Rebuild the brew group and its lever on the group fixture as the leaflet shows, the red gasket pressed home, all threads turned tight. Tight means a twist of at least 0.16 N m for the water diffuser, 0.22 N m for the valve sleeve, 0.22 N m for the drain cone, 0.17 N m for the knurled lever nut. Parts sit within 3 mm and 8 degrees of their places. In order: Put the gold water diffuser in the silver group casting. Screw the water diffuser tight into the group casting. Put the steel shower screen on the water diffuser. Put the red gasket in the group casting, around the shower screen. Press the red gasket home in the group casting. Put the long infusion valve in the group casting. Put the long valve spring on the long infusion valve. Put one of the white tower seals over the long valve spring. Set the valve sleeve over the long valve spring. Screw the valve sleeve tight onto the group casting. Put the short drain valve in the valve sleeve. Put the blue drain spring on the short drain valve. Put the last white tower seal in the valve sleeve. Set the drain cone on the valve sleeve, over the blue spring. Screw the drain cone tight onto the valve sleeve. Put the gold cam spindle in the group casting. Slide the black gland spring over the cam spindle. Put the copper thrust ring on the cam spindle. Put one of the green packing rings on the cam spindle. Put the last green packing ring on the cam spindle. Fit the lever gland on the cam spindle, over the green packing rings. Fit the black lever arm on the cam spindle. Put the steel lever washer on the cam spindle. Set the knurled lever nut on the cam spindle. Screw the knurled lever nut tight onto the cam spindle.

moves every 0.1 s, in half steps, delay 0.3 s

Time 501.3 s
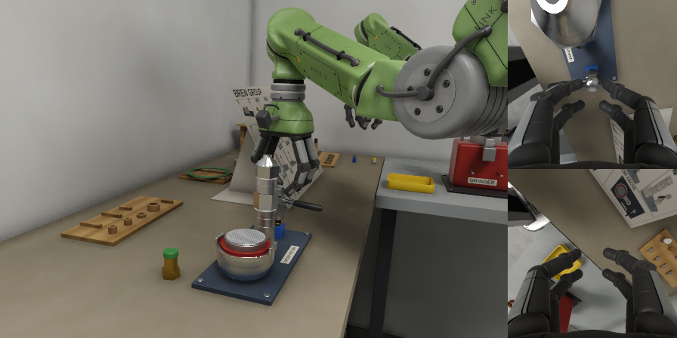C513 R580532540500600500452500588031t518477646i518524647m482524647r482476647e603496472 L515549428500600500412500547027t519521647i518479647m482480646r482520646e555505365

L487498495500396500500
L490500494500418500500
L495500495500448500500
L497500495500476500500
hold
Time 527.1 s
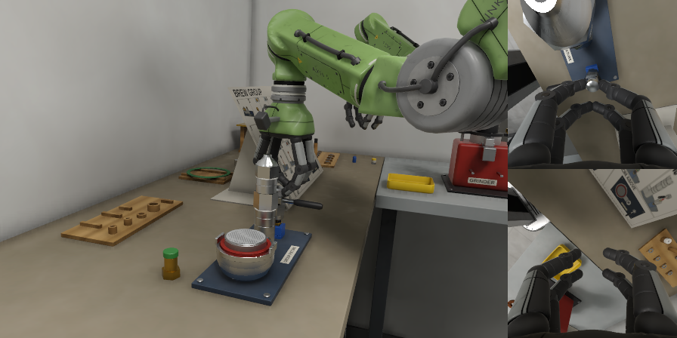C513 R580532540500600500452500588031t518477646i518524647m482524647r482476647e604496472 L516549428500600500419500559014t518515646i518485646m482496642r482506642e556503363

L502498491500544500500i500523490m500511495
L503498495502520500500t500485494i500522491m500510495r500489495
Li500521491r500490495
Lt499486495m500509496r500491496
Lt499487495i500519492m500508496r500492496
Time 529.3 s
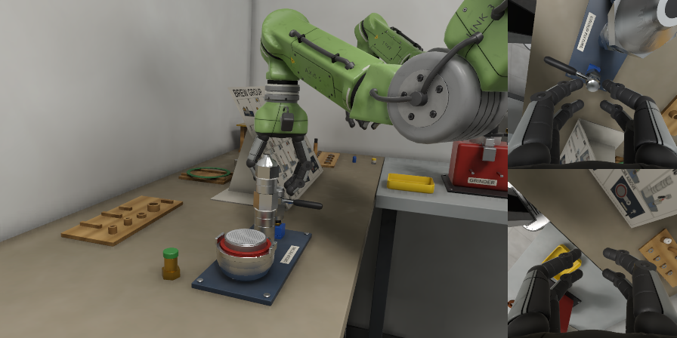C513 R580532540500600500452500588031t518477646i518524647m482524647r482476647e604496471 L513549428500600500401500486027t519522647i518479647m482479647r482521647e554506366

hold
L501498496500494500500
hold
hold
Lt500495500i500506500m500505500r500495500
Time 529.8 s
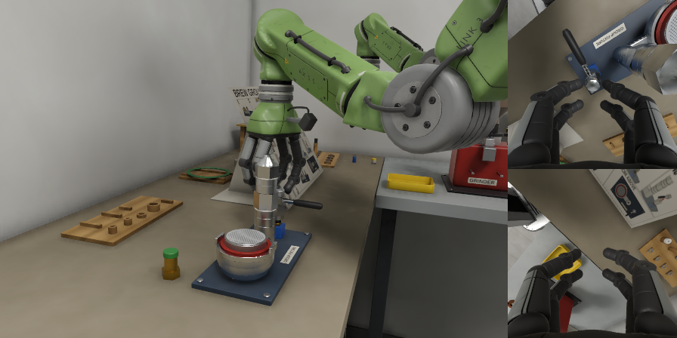C513 R580532540500600500452500588031t518477646i518524647m482524647r482476647e604496471 L510549428500600500421500438027t519522647i518479647m482479647r482521647e553509368

hold
Lt500495500i500506500m500505500r500495500
Lt500499500i500501500m500506500r500495500
Lm500505500r500495500
Lm500506500r500495500
Li500501499m500506500r500495500
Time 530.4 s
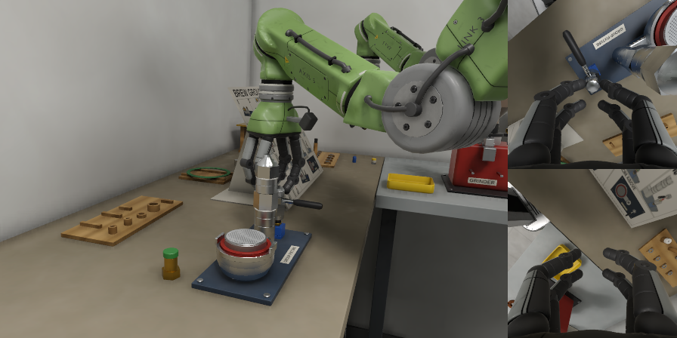C513 R580532540500600500452500588031t518477646i518524647m482524647r482476647e604496471 L510549428500600500421500438019t519518647i518483647m482483647r482517647e553509368

Lm500506500r500495500
Lm500506500r500495500
Lr500494500
Lt500481492i500526488m500524486r500476486
Lt500469484i500541475m500538471r500462472
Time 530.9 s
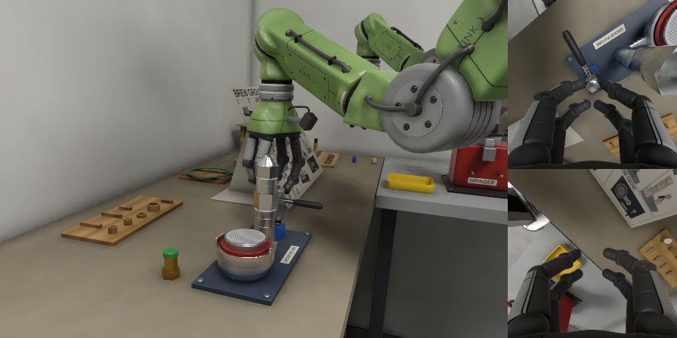C513 R580532540500600500452500588031t518477646i518524647m482524647r482476647e604496471 L511549427500600500421500438020t519518647i518482647m482491647r482510647e553509368

Lt500475487i500534481m500531477r500470478
Lt500475487i500535480m500533477r500468478
L500498500t499473485i500538477m500535474r500466475
Lt499477488i500534481m500531479r500470479
hold
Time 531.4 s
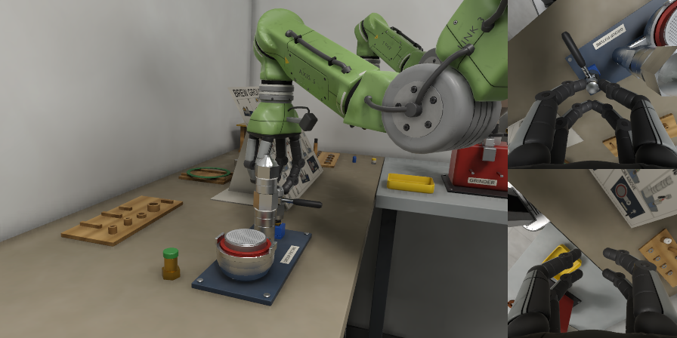C513 R580532540500600500452500588031t518477646i518524647m482524647r482476647e604496471 L511549427500600500421500438013t519514646i518485646m482495646r482505646e554509367

Lt499472484i500540475m500537472r500464473
L502498500500502500500t499466478i500547465m500543462r500457463
L502498500500514500500t500462474i500551458m500547454r500453455
L504496501500528500500t500460470i500553451m500550447r500451448
L505496505500546502500t499458466i500554445m500551440r500449441
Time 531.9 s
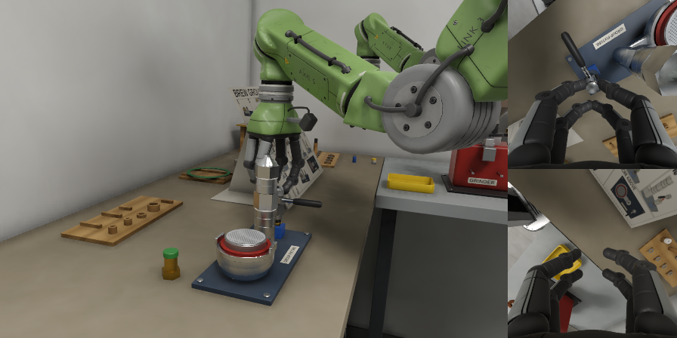C513 R580532540500600500452500588031t518477646i518524647m482524647r482476647e604496471 L510549427500600500421500438013t519514646i518485646m482496646r482505645e553509368

L504494507500558502500t498460467i500552447
L497490513500554502500t499472477i500547450m500552439r500448441
L494494512500540500500i500547451m500552440
L494494510500524502500t498510508i500493504m500500502r500500502
hold
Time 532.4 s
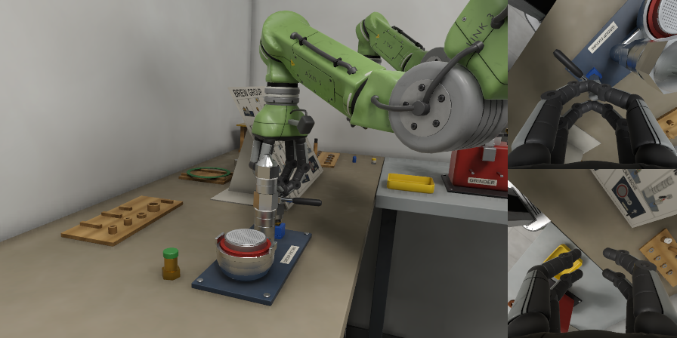C513 R580531539500600500452500588031t518477646i518524647m482524647r482476647e604496471 L513550427500600500409500458000t520499638i518495643m482496645r482504645e554509366

L492496510t498509508
Lt498506506
Lt498506505i500504499m500505498r500495498
L492502508502500500500t497511505i500502499m500500499r500500499
Lt497518504i500497499m500492499r500508499
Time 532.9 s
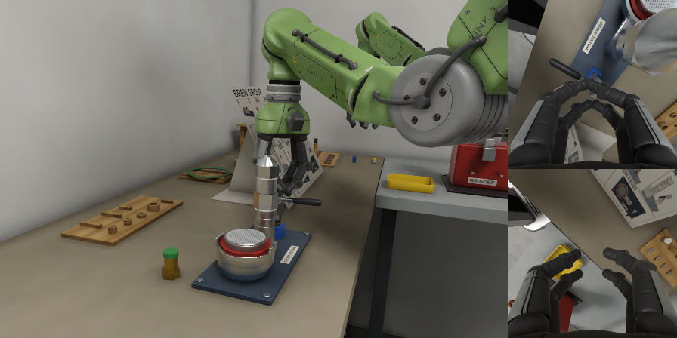C513 R580531539500600500452500588031t518477646i518524647m482524647r482476647e603496472 L514549427500600499402500481000t521498641i518488647m482493648r482507647e554507366

Lt497524504i500493499m500486499r500514499
L492500508500500502500t497525505m500486500r500513500
Lt497527506i500495500m500491500
Lt497529507
Lt497531508
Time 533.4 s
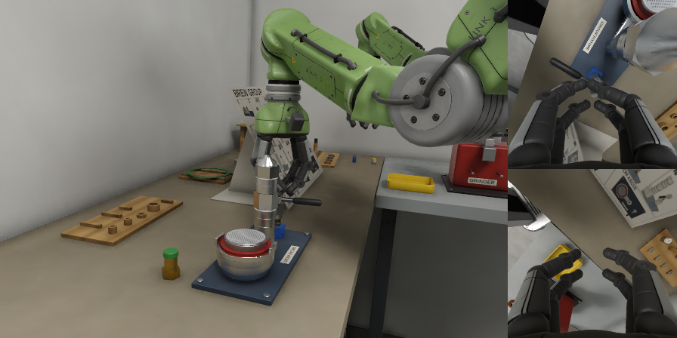C513 R580531539500600500452500588031t518477646i518524647m482524647r482476647e604496472 L514549427501600500402501480001t521501640i518484647m482487647r482513646e554507366

L484502510502498500500t496529507
L493506504500488500500t498506502
L498500498500476500500t500490499
L498498492500460500500t501486498
L498498490500446500500
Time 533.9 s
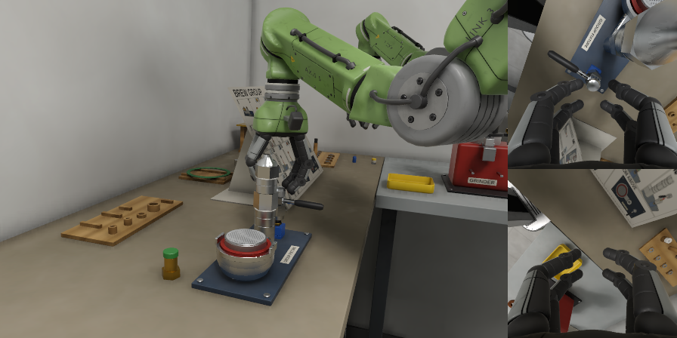C513 R580532540500600500452500588031t518477646i518524647m482524647r482476647e604496472 L512549428500600500402500479039t518534648i518479647m482479647r482521647e554507367

L496498493500448502500t501496499
L495500495500460500500
L495500497500480500500
L498500498
hold
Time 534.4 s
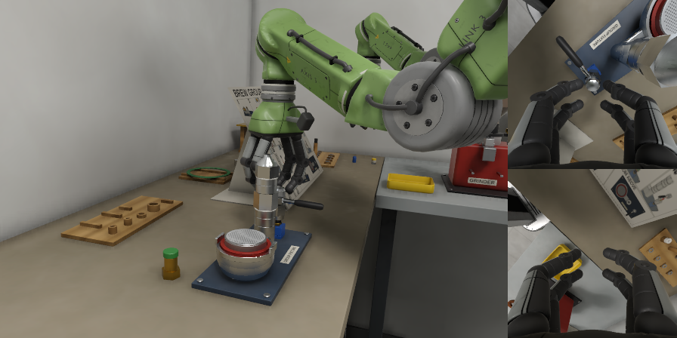C513 R580532540500600500452500588031t518477646i518524647m482524647r482476647e604496471 L511549428499600500416499446027t518522647i518479647m482479647r482521647e553509367

L502498498500500500500
hold
Lt500498500i500503500m500503500r500497500
Lt500496500i500505500m500505500r500495500
Lt500496500i500505500m500505500r500495500
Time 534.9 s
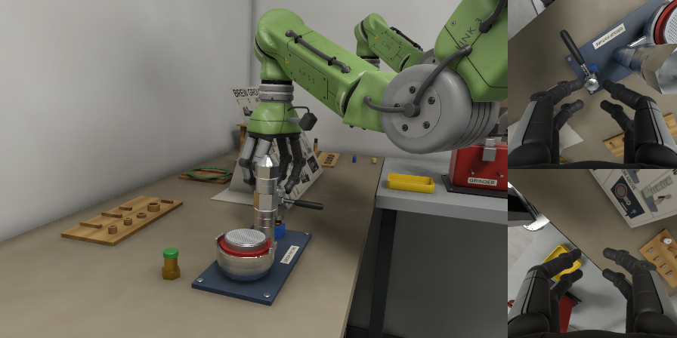C513 R580532540500600500452500588031t518477646i518524647m482524647r482476647e604496471 L510549428500600500421499439027t518522646i518479647m482479647r482521647e553509368

Lt500496500i500505500m500505500r500495500
L502500498t500495500i500501500m500505500r500495500
Lt500501500m500505500r500495500
Lm500505500r500495500
Lm500505500r500495500
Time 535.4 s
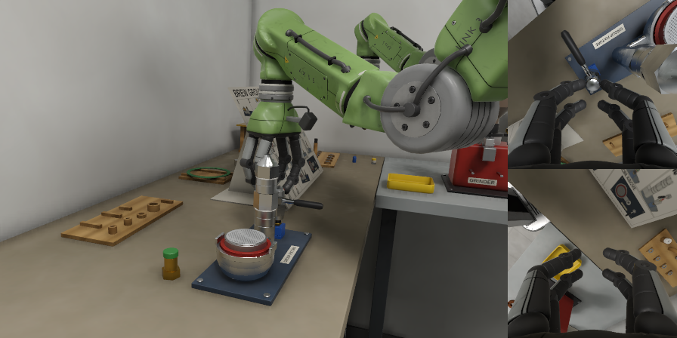C513 R580532540500600500452500588031t518477646i518524647m482524647r482476647e604496472 L510549428500600500421500439019t518518647i518483647m482484647r482516647e553509368

Lm500505500r500495500
Lm500505500r500494500
Lt500499500i500503499m500502499r500498499
Lt500480491i500529486m500526484r500474484
Lt500463478i500549464m500545461r500455460
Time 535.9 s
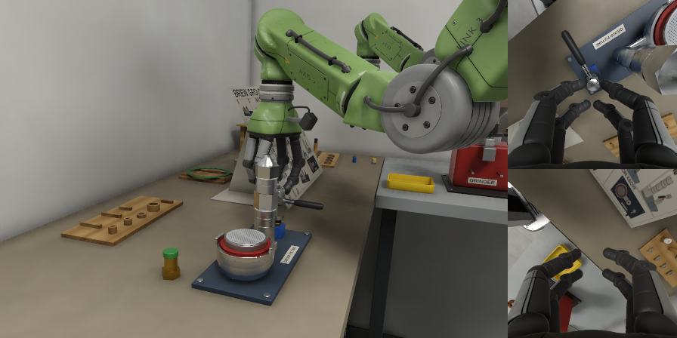C513 R580532540500600500452500588031t518477646i518524647m482524647r482476647e604496471 L511549428500600499421500439021t518519647i518482647m482491647r482509647e553509368

Lt500459472i500552455m500548452r500452451
Lt500458468i500554448m500550446r500450445
Lt500458467i500555445m500550443r500450443
Lt499458468m500550444
Lt499459469r500450444
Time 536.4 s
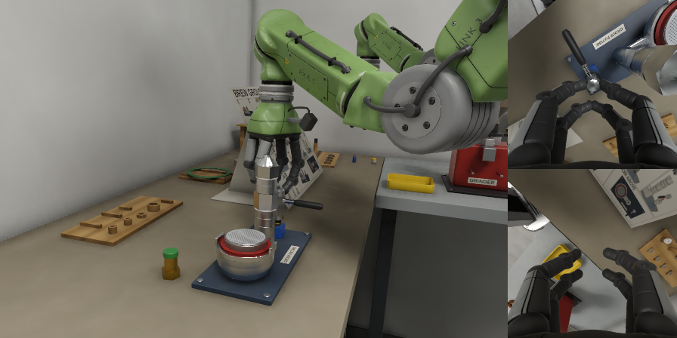C513 R580532540500600500452500588031t518477646i518524647m482524647r482476647e604496471 L510550428500600499421499438014t519516645i518486646m482495645r482504645e553510368

hold
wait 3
L503494497
hold
hold
hold
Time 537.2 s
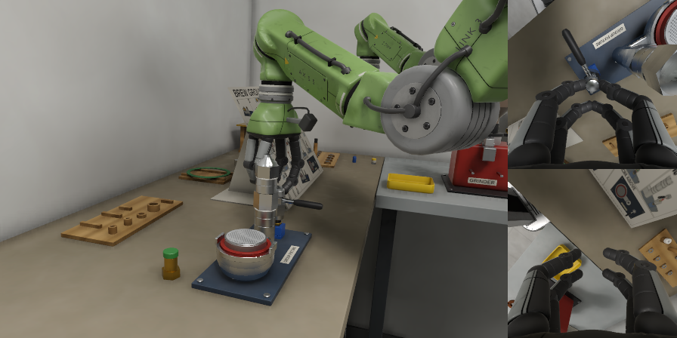C513 R580532540500600500452500588031t518477646i518524647m482524647r482476647e604496471 L510550428500600500421500438013t519515644i518485646m482496644r482504644e553510368

L504494499500512500500
L506494501500524500500
L506494501500530500500
L506494501500528500500
L506494499500518500500
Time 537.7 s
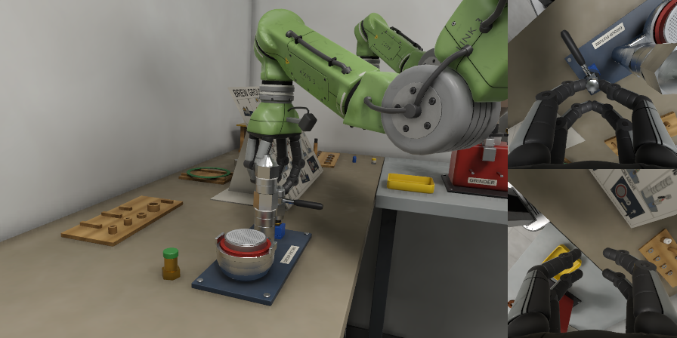C513 R580532540500600500452500588031t518477646i518524647m482524647r482476647e604496471 L511549428500600500418500442013t519515644i518485646m482496644r482504644e554510367

hold
hold
hold
L504496499500512500500
L506496499500524500500
L508494498498530498500
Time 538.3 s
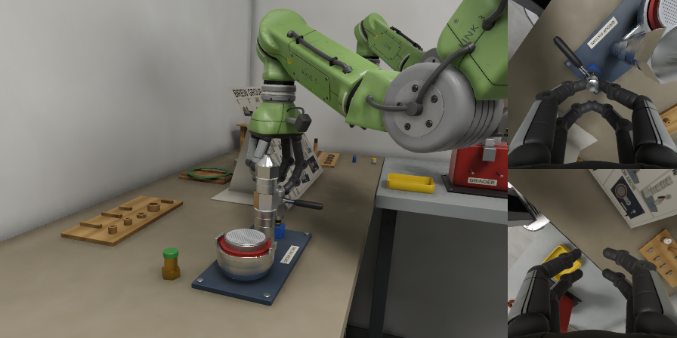C513 R580532540500600500452500588031t518477646i518524647m482524647r482476647e604496471 L511549428500600501410500456013t519515644i518485646m482496644r482504644e554509367

L508494498498530498500
hold
L503496497500508500500
hold
Lt499459470i500555444
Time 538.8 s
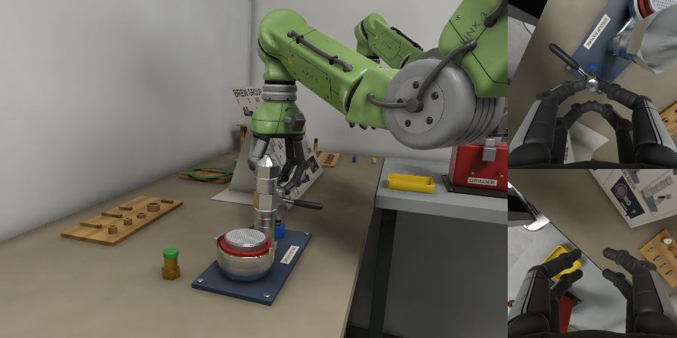C513 R580532540500600500452500588031t518477646i518524647m482524647r482476647e604496471 L512549428500600500404500472013t519515644i518486646m482496644r482504644e554508367

hold
hold
L503496497498512500500
L506496499498524500500
L508496498500530500500
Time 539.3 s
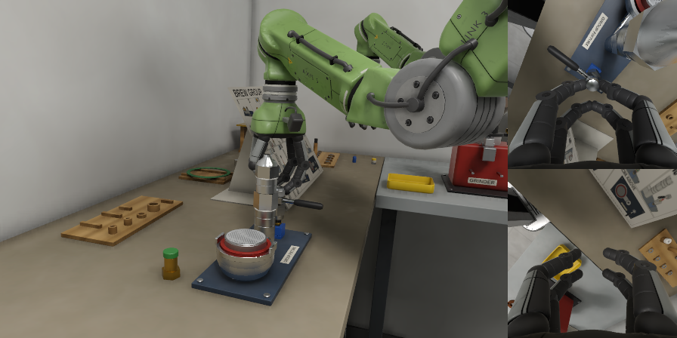C513 R580532540500600500452500588031t518477646i518524647m482524647r482476647e604496471 L512549428500600501403500475013t519515645i518486645m482496644r482504644e554508367

L507496496500528500500
L505496497500520500500
hold
hold
hold
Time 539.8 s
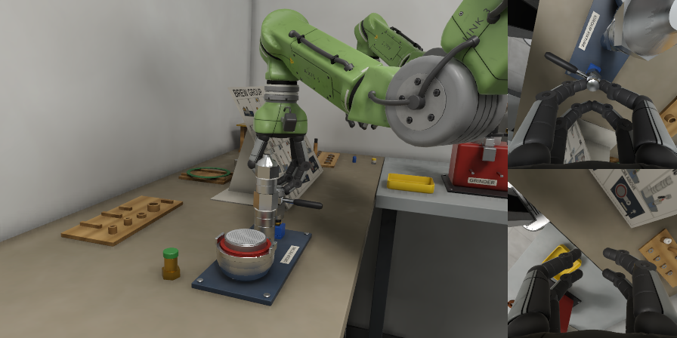C513 R580532540500600500452500588031t518477646i518524647m482524647r482476647e604496471 L513549429500600501400500490013t519515645i518486645m482496644r482504644e554507366

L505496495498512500500
L505496497498524500500
L507496496500530500500
L505496493500528502500
L500500482497518503500t503472477i500548451
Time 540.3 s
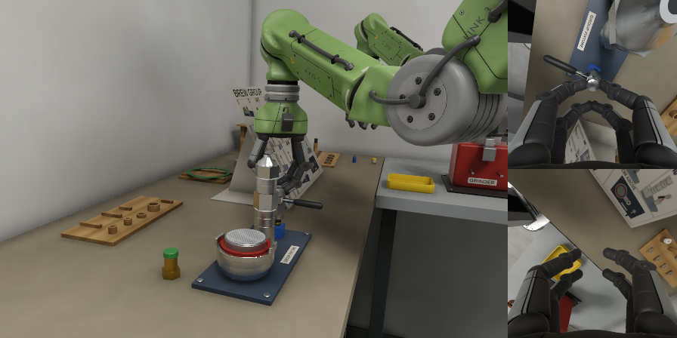C513 R580532540500600500452500588031t518477646i518524647m482524647r482476647e604496471 L513549429500600500400500498013t519515645i518486645m482496644r482504644e554507366

L494500483498508500500t502476482i500549451m500551444r500449443
Lt502515510i500493504m500498503r500502503
Lt501512510m500500503r500500503
Lt502522509i500493503
L493510485t504541509i500488501
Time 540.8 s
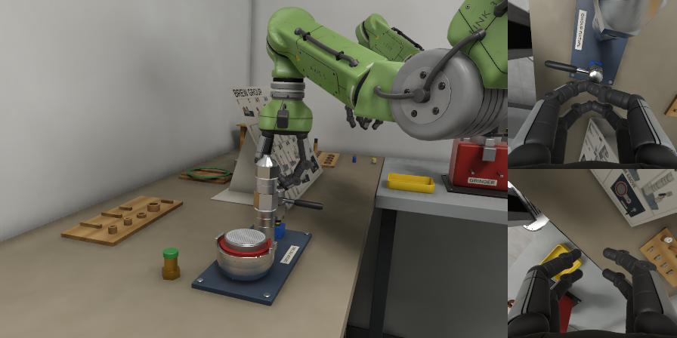C513 R581532540500600500452500588031t518477646i518524647m482524647r482476647e604496471 L515548430500600501402500517000t517499637i518492643m482496644r482504644e555506366

Lt506543509i500490500m500503499r500497499
Lt509549509
Lt510553505
Lt511556504
Lt508557502
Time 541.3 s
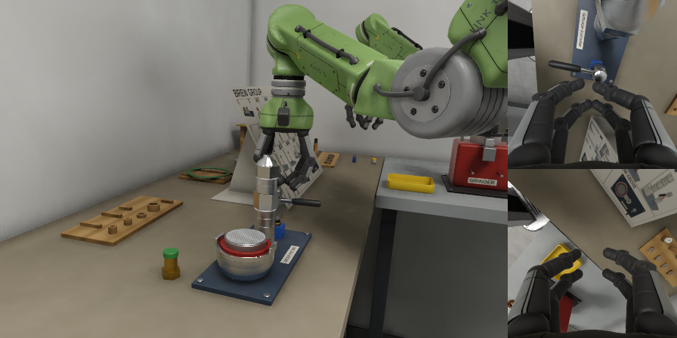C513 R581532540500600500452500588031t518477646i518524647m482524647r482476647e604496471 L516547430501600501401500517014t517509641i518479647m482493648r482507648e554505366

Lt505558501
Lt501559501
Lt498550500
Lt495479503
Lt497459503
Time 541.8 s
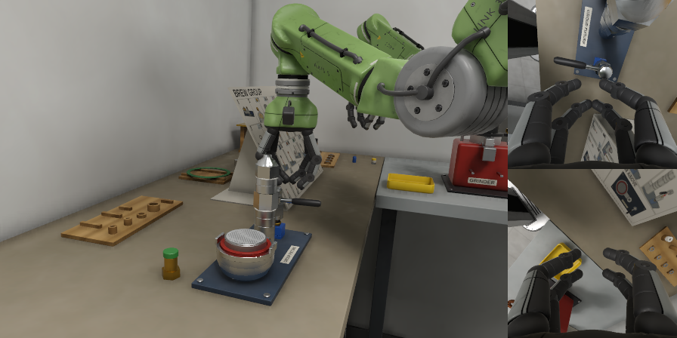C513 R581532540499600500452500588031t518477646i518524647m482524647r482476647e604496471 L518547431501600501402500517031t521523644i518476647m482493648r482506648e555505366

Lt499462501
Lt499480498
Lt500491499
L500502498t500496499
L500504498
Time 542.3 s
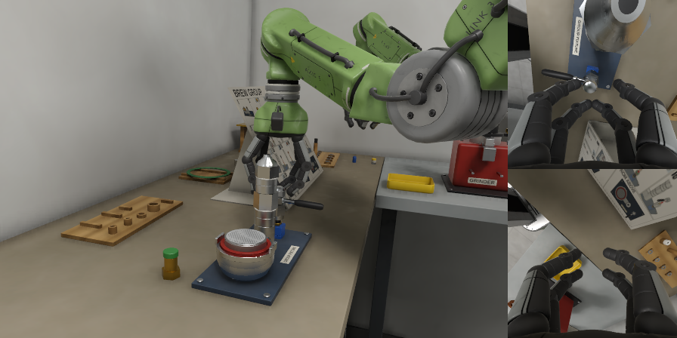C513 R579532539500600500452500588031t518477646i518524647m482524647r482476647e603496471 L513549428500600500401500517047t519539649i518476647m482493648r482507648e555506365

hold
hold
hold
Lt500497500i500502500
L500498498t500495500i500505500
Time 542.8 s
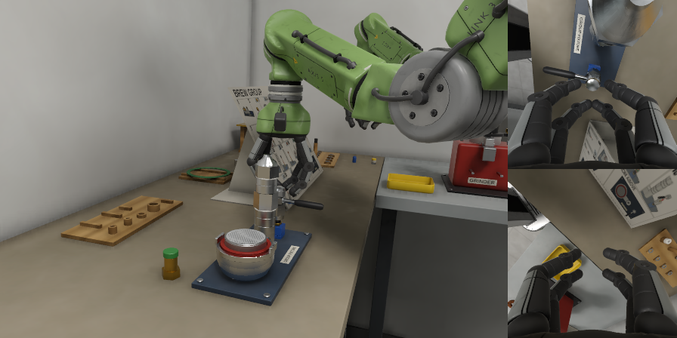C513 R580532540500600500452500588031t518477646i518524647m482524647r482476647e604496472 L514549429500600500401500517033t519525647i518476647m482493648r482507648e555506366

Lt500495500i500505500
Lt500495500i500505500
Lt500495500i500505500
Lt500495500i500505500
Lt500497500i500501500
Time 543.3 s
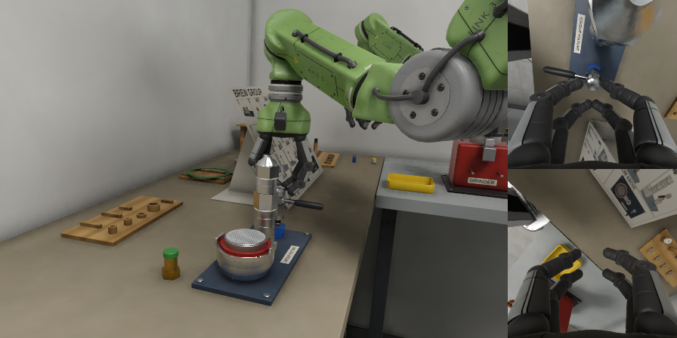C513 R580532540500600500452500588031t518477646i518524647m482524647r482476647e604496472 L514549429500600500401500517025t519520647i518479647m482493648r482507648e555506366

Lt500481491i500527487m500529483r500471482
L501500496t500465477i500548465m500548458r500452457
L499500496t500456463i500557443m500555434r500445433
L499498496t500457465i500556445m500554435r500446435
hold
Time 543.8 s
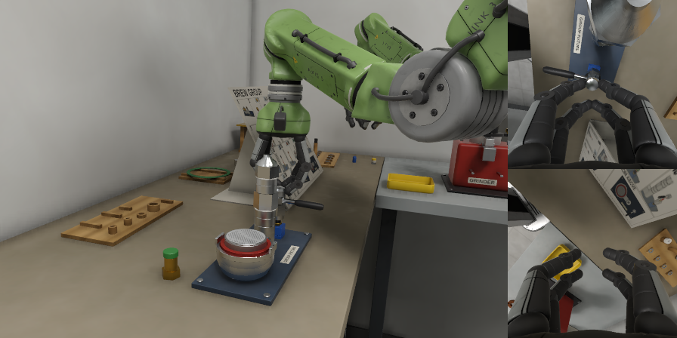C513 R580532540500600500452500588031t518477646i518524647m482524647r482476647e604496471 L514549429500600500401500517015t519515646i518484646m482495647r482505647e555506366

Lt500458467m500554437
Lr500446436
L502496498500504502500
L503496497500514500500
L503496497500516500500
hold
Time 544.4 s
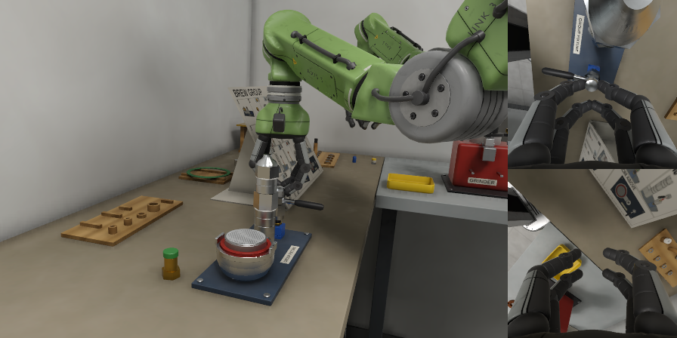C513 R580532540500600500452500588031t518477646i518524647m482524647r482476647e604496471 L514550428500600500402500518013t518513645i518484645m482496646r482504646e555506366

hold
hold
hold
L502494498
hold
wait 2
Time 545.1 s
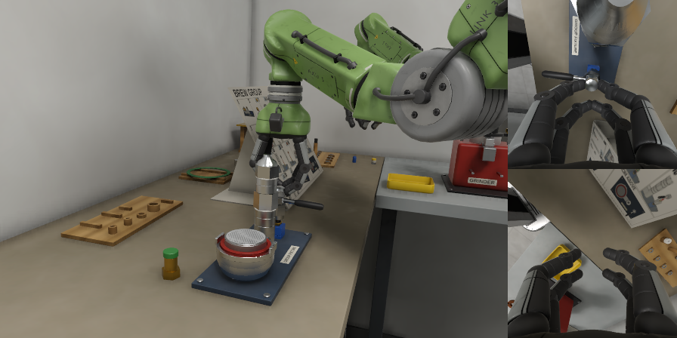C513 R580532540500600500452500588031t518477646i518524647m482524647r482476647e604496471 L514550428500600500403500525013t518513645i518484645m482496646r482504646e555506365

L502496498500510500500
L503496497500518500500
L503496497500516502500
hold
hold
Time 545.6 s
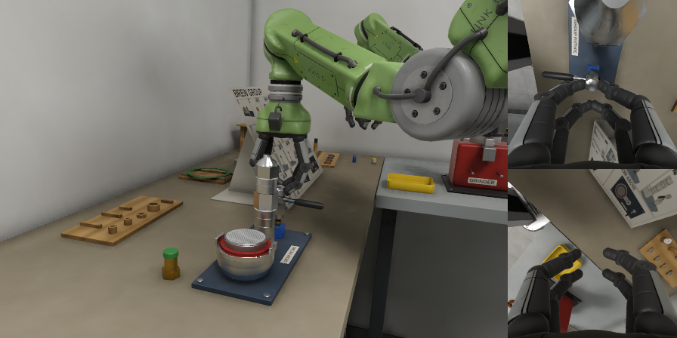C513 R580532540500600500452500588031t518477646i518524647m482524647r482476647e604496471 L515549428501600500404500529013t519513645i518484645m482496646r482504646e555506365

L501496496498510500500
L503496495498518500500
L503496497500516500500
hold
hold
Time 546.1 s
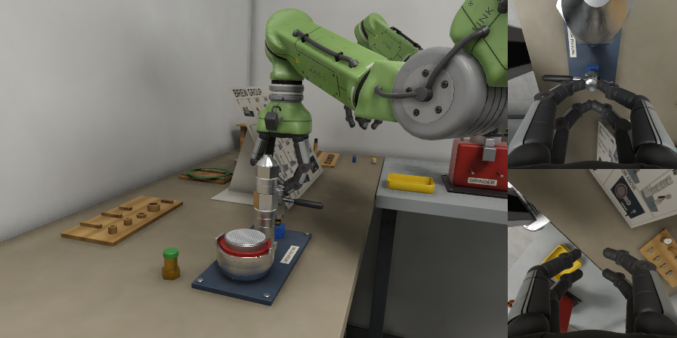C513 R580532540500600500452500588031t518477646i518524647m482524647r482476647e604496471 L515549428500600500407500538012t519513645i518484645m482496646r482504646e555505365

L503496495500510500500
L503496495498518500500
L503498495498516500500
hold
hold
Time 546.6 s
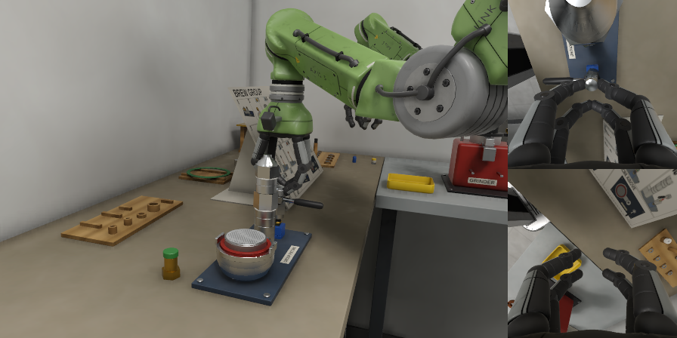C513 R580532540500600500452500588031t518477646i518524647m482524647r482476647e604496471 L515549428500600501411500545012t520513645i518484645m482496646r482504646e555505364

hold
L503496495500512500500
L505496495500520500500
L503496495500516500500
hold
hold
